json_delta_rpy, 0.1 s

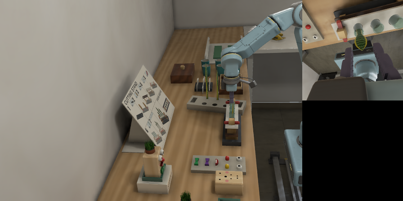R 430 5 205, 0 0 -100, -3 -100 0, 36. Camera 439 1421 959, 22 -86 -46, -98 -19 -11

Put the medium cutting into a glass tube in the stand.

{}
